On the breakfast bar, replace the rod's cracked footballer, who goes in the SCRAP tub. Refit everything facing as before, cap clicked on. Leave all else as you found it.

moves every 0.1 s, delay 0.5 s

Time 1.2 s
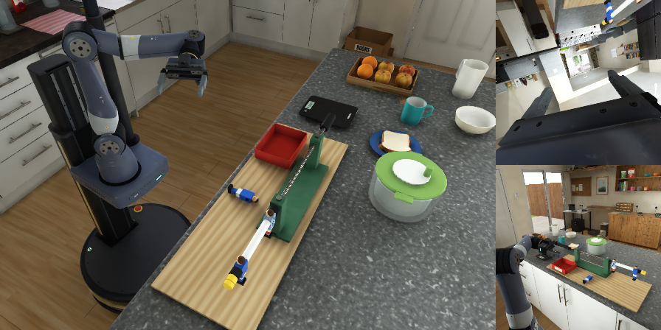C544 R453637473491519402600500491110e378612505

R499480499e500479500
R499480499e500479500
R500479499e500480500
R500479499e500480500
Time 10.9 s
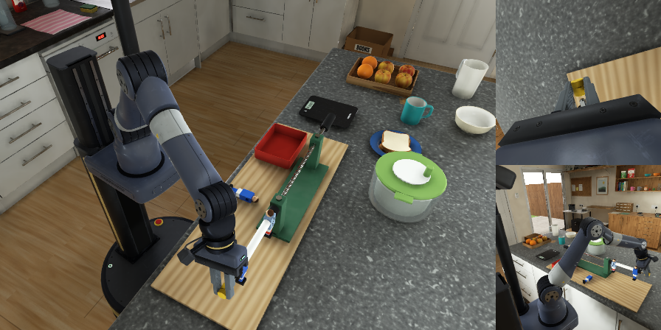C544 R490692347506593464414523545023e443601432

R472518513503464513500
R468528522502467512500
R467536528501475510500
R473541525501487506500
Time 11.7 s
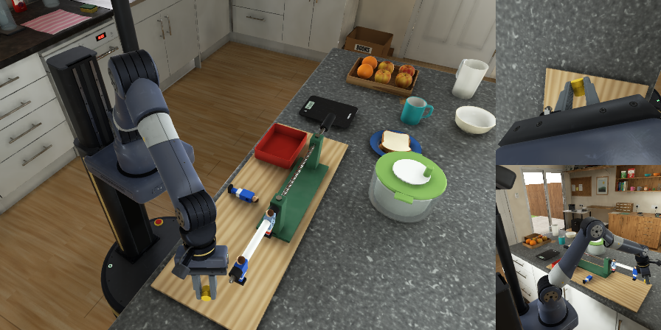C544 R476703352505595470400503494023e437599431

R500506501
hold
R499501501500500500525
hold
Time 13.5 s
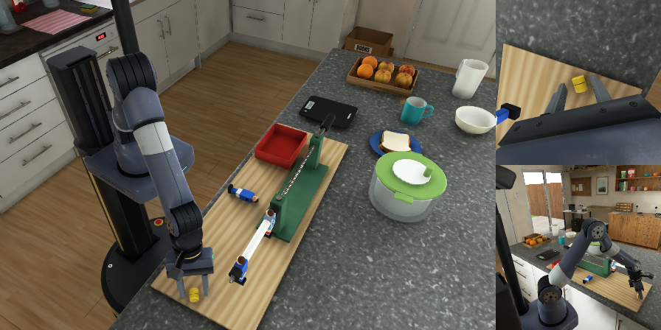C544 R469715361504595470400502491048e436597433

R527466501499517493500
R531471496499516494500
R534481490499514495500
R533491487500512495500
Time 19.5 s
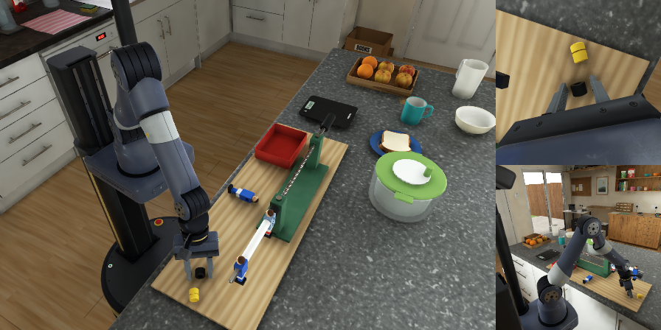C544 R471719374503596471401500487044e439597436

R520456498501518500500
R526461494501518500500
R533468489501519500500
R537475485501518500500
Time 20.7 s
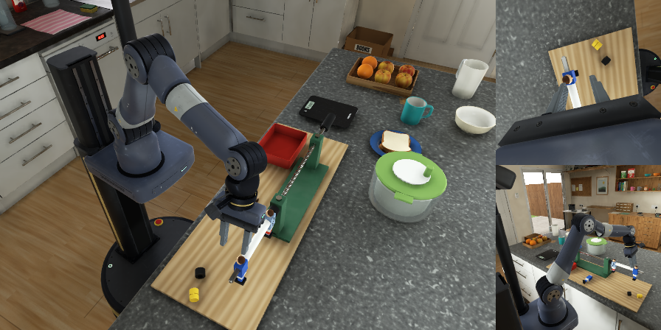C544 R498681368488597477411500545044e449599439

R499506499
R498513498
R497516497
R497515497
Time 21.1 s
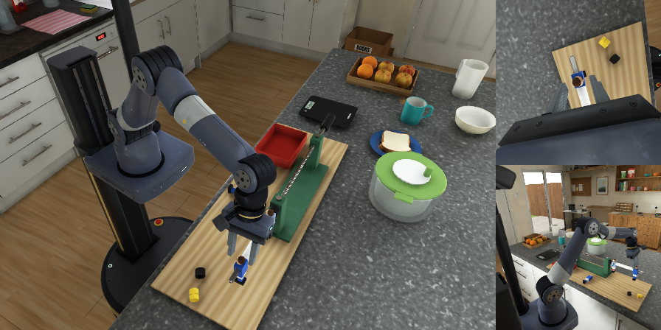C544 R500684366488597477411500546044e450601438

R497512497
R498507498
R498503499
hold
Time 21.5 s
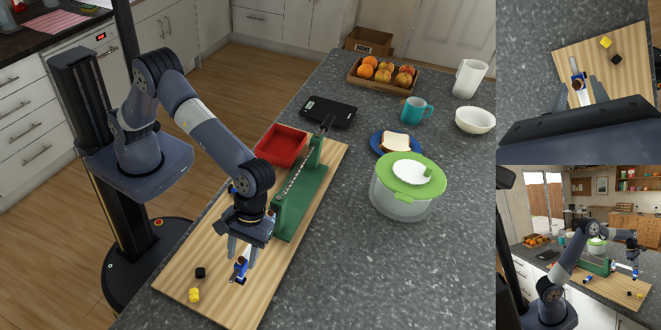C544 R499689365488597477411500546044e451602436

hold
R499499501500500500460
R499499501500500500460
R499499501500500500461
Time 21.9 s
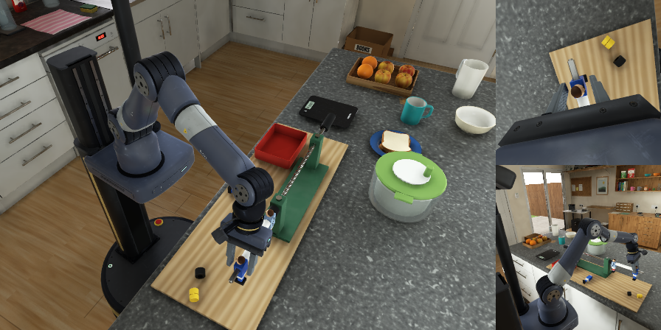C544 R499693364488597477411500546044e451603435

hold
hold
hold
hold
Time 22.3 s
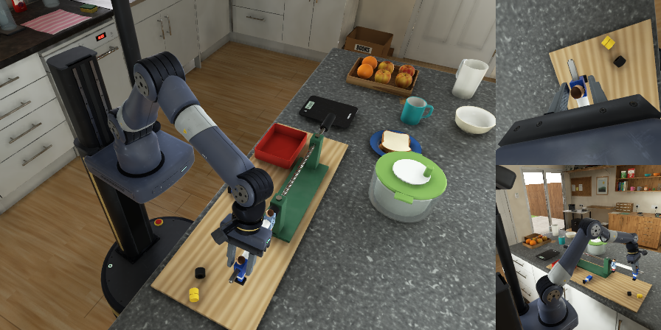C544 R499693364488597477411500546030e451603435

hold
R495499491
R489499481
R484500472
R482499469
R484499472
R488500477
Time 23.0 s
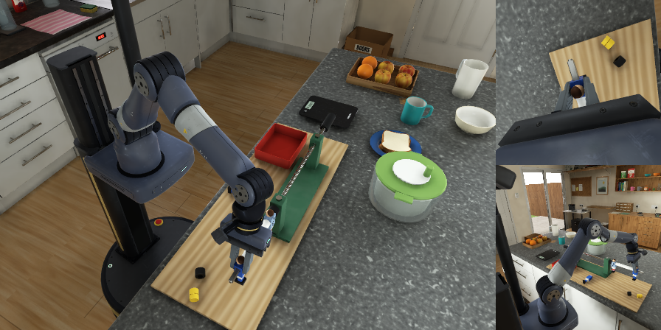C544 R498693363488597477411500546022e451604434

R499503480
R511506480
R523513484
R529520488
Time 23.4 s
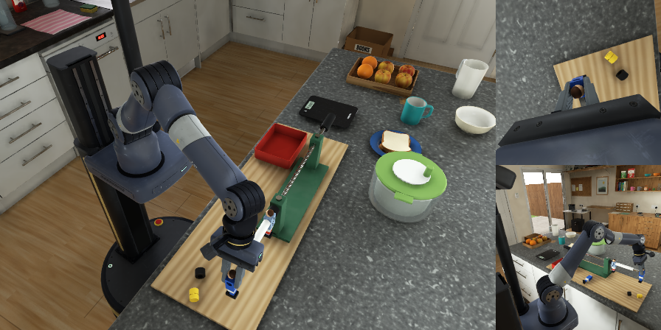C544 R492693352488597477411500546022e449608428

R521520494
R508516498
R501510500
R500506501
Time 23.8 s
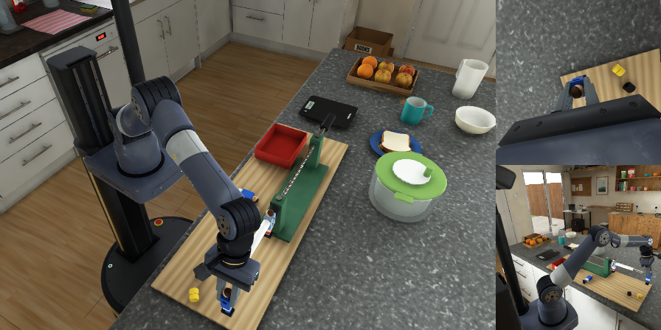C544 R494695342488597477411500546022e453617421

R500503501
R499500501500500500519
hold
hold
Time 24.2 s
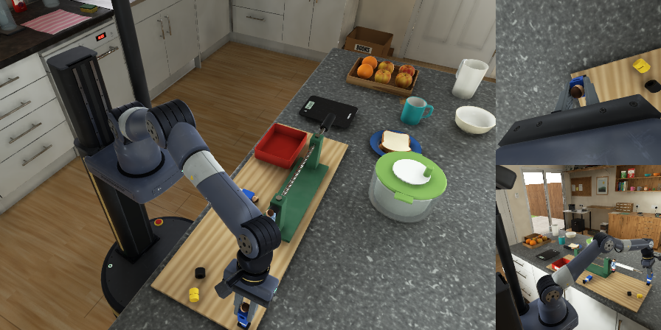C544 R502704340488597477411500546022e457625418

hold
hold
hold
R500490503
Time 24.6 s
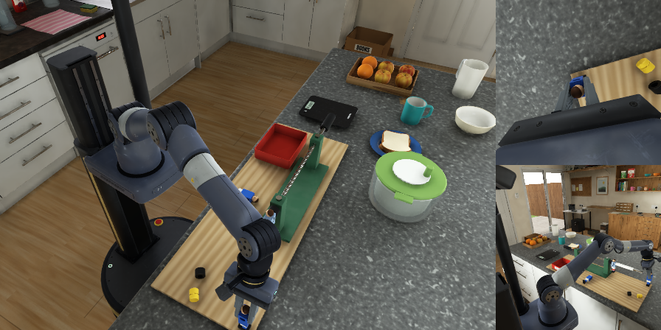C544 R502705340488597477411500546030e458625418

R502479506
R504468513
R505462521499500499500
R506460531498500497500
R506464539497500496500
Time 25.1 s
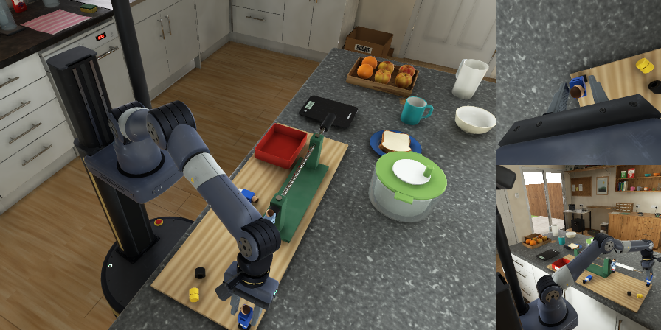C544 R502705340488597477411500546041e457625418

R508470546496500495500
R508478550496500494500
R508486552496500494500
R507493552496500494500
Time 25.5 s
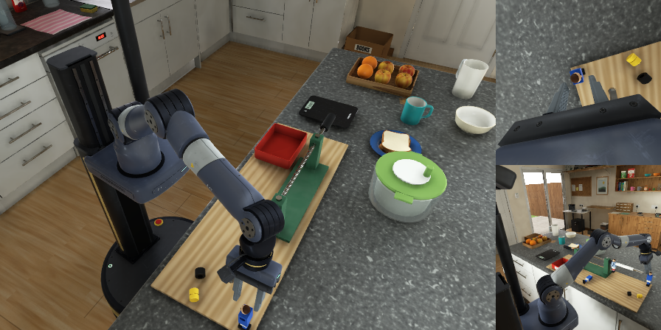C544 R504690347489596476411502546041e455613426

R507502551496500494500
R506509547497500495500
R504514534498500497500
R503514519499500498500
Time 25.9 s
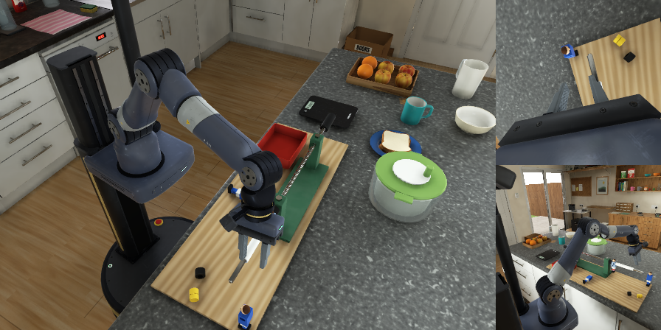C544 R508679370498595469412513545041e449597443

R501509508
hold
hold
hold
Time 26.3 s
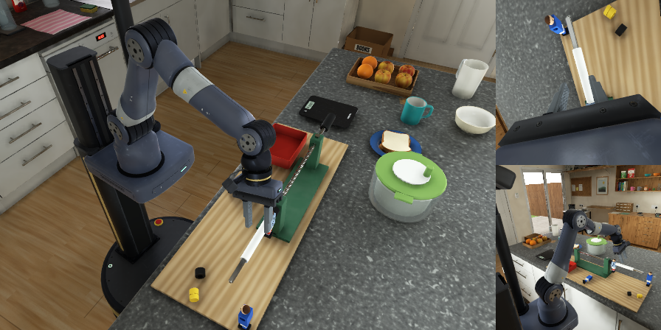C544 R510681388505593464413521544041e445590455

hold
hold
R499500499
hold
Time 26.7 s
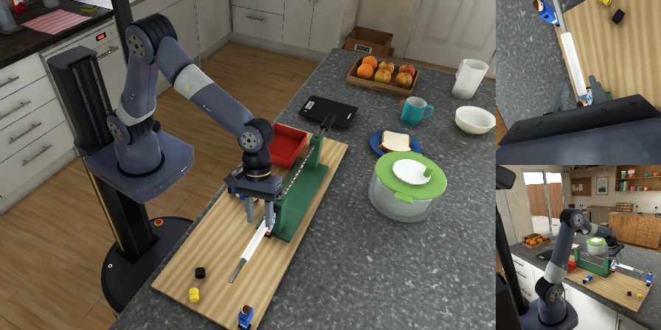C544 R511684392506593464413523544041e445590456

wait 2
R500505498
R500511496
R500514494
R500514495
R500511496
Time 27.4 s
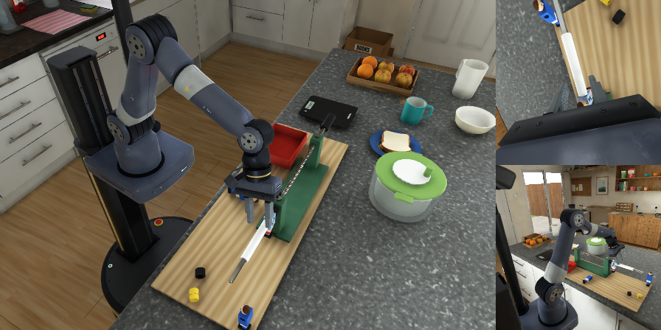C544 R511684391506593464413523544041e445590455

R499507497
hold
hold
R499499500500501500460
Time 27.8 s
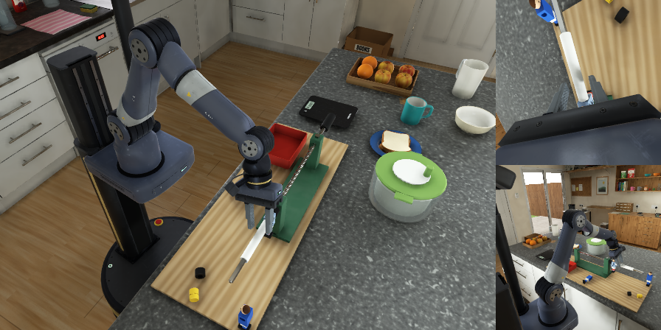C544 R511690389506593464413523544041e448592453

hold
hold
hold
hold
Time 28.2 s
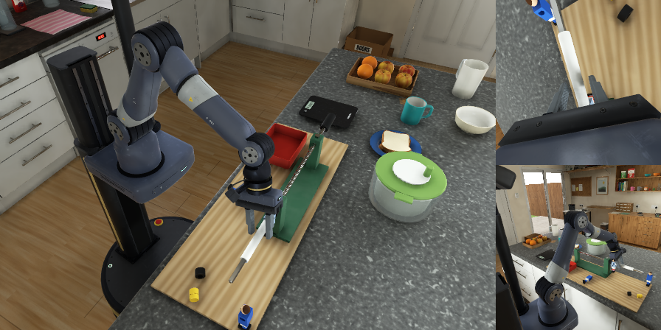C544 R511692388506593464413523545041e449593452

hold
hold
hold
R495499492
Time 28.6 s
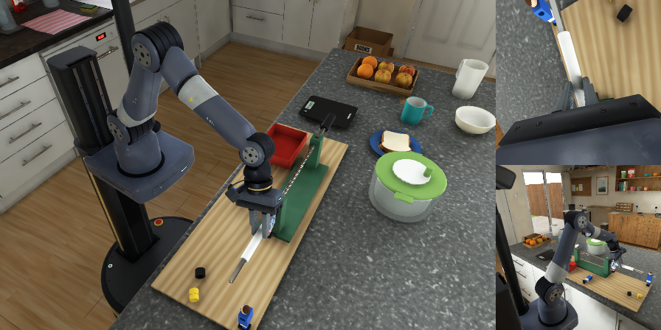C544 R511692388505593464414522545020e449593452

R489499482
R483500471
R479500463
R477499459
R476500457
R476500457500500500500
R476499458
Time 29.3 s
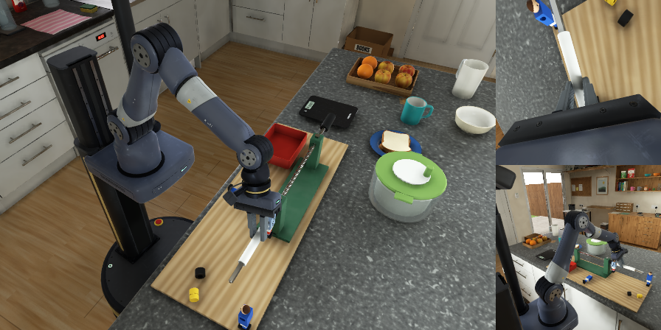C544 R509692383505593464414522545020e447594448

R477499460
R479499463
R483499470
R487499479
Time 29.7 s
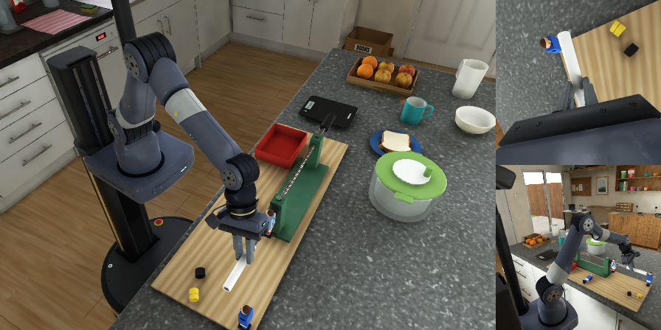C544 R499692365506593464414522545020e445597439

R487499487500498501500
R487499495500495502500
R487501513500490503500
R487503530500487505500
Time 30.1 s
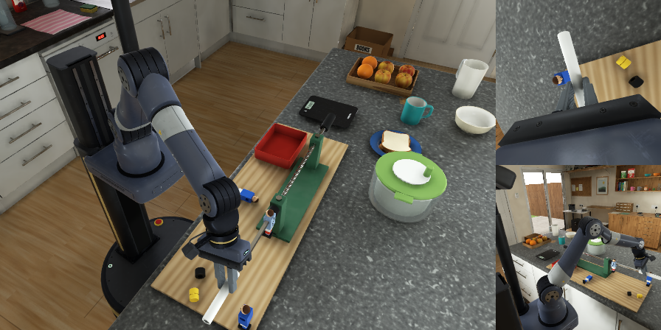C544 R490692347506593465414522545020e442601431

R489504543501485506500
R491506549502484506500
R492509552502484506500
R493511553501484506500
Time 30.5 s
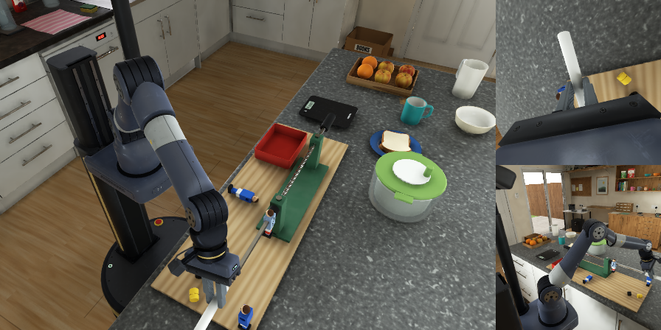C544 R485692343506593465411521540020e440601430

R494514553501485506500
R495518552502486505500
R496524549502488505500
R497528544501489504500
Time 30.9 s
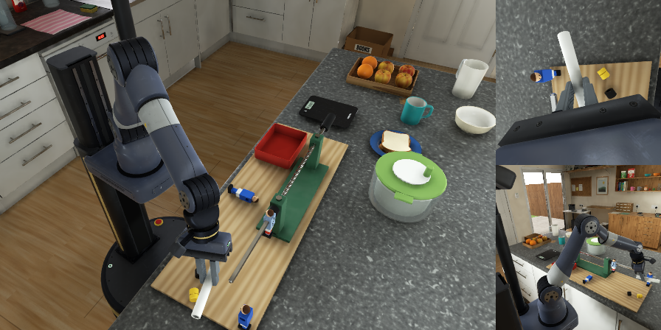C544 R480695362506594467403512519020e436592441

R498532534501493503500
R498534523501496501500
R499529512
R499519504
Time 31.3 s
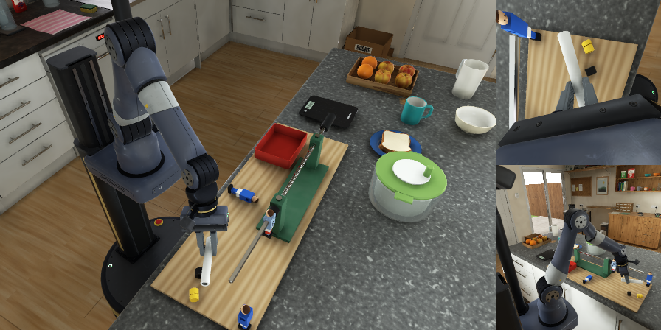C544 R478702384505595470400504496020e435588450

R499510500500500500500
R499506500
R500503500
R500501500500500500525
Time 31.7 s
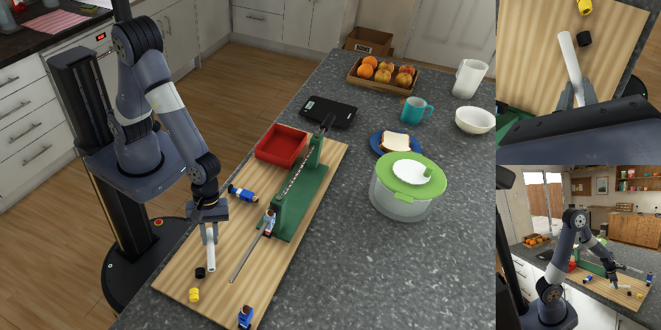C544 R477716398504596471401500487020e440591449

R499501500
hold
hold
hold
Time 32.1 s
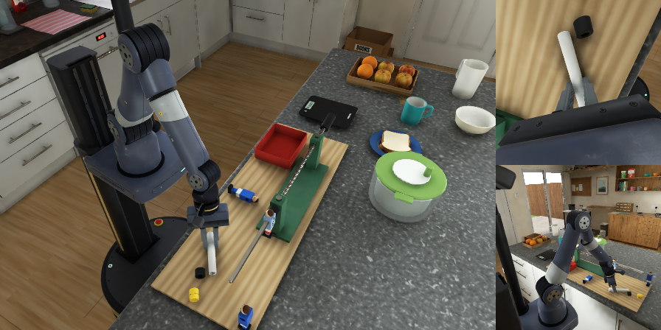C544 R477720398504596471401500487020e442592447

hold
hold
hold
hold
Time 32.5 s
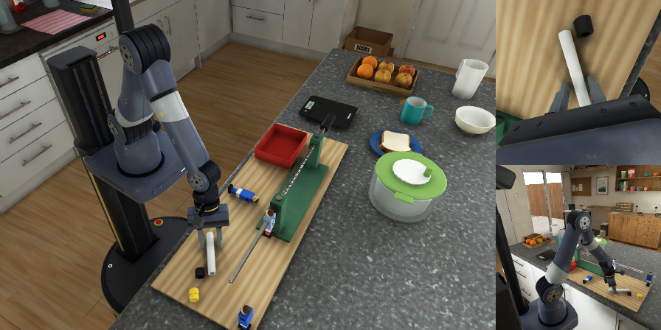C544 R477721398504596471401500487045e442592447

R500491503
R500481507500501500500
R502469512499504500500
R506460516498507500500
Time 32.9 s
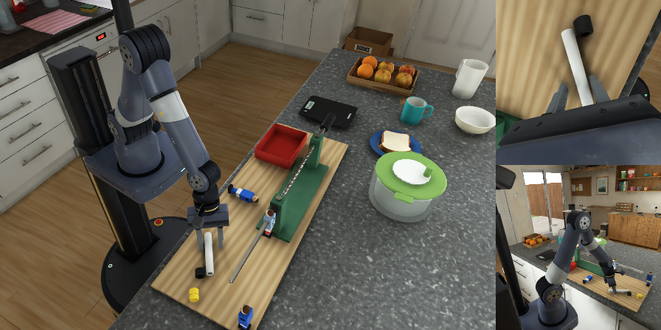C544 R477721398504596471401500487045e442592447

R513456517497511501500
R520456516496514501500
R527459513496515501500
R532462510496516501500
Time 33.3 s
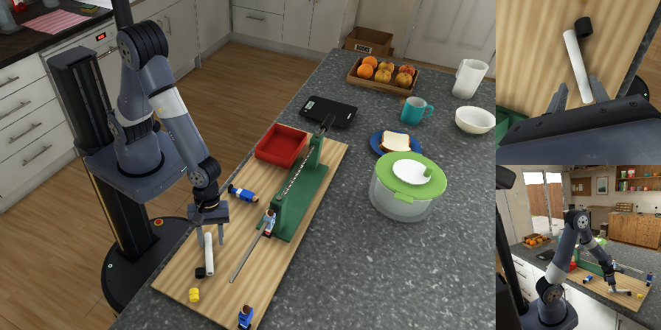C544 R477715400504596471401500488045e438588452

R536468505495517501500
R541472502495517501500
R544479497496516500500
R546487492496515500500
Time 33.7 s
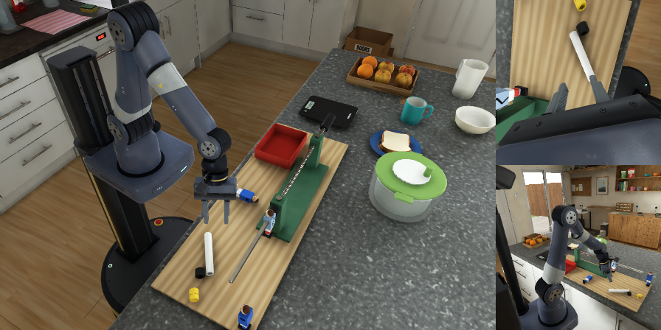C544 R484696407497594466400499506045e434584464

R540498487496512501500
R531508485497508500500
R518514486499504500500
R506515489
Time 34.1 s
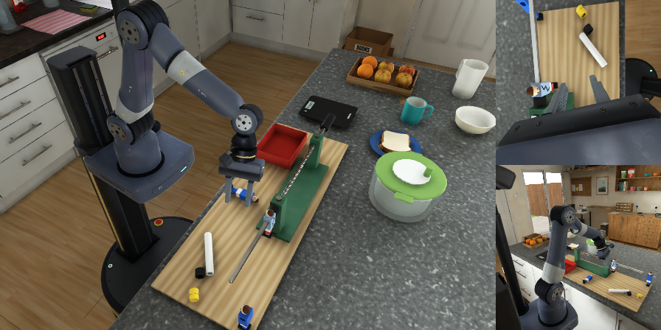C544 R501683409486591461405499531045e444588464

R500509494
R498502498
hold
hold
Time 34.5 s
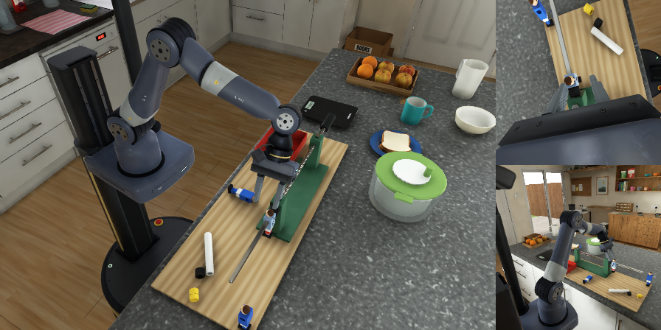C544 R517684404479589460411500546045e459597458

R498505497
R496512494
R495515493
R495514494
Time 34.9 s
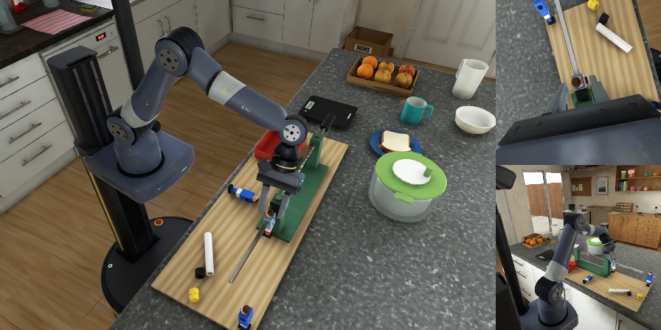C544 R518687402479589460411499546045e460598457

R496511495
R497507496
R498503499
hold
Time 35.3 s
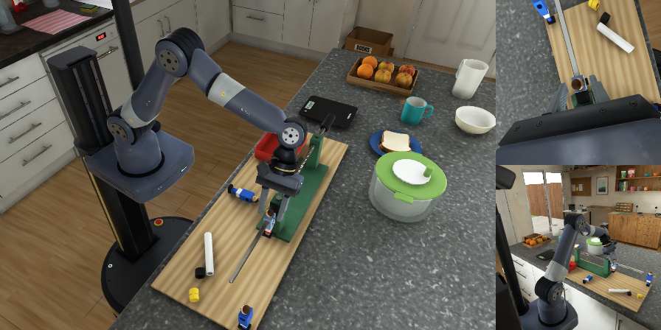C544 R517690400479589460411500546045e461600456

hold
R499499500500500500460
R499499500500500500460
R498499500500500500460
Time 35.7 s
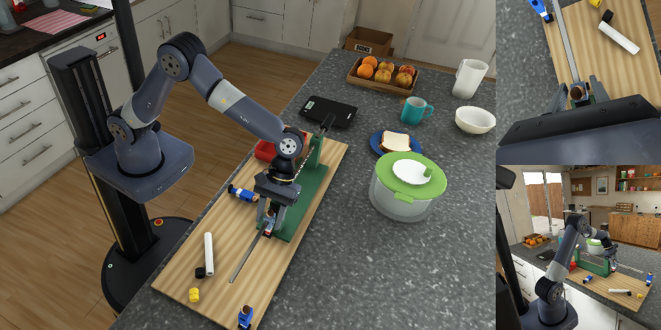C544 R516695398479589460411500546045e462601454

R498499500500500500467
hold
hold
hold
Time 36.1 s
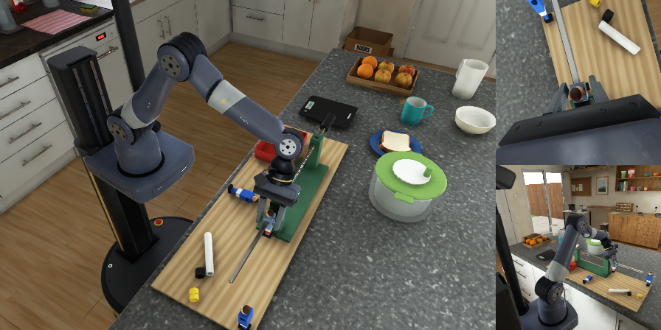C544 R516695398479589460411500546033e462601454

hold
R494499491
R489499481
R483500470
R478500462
R476499457
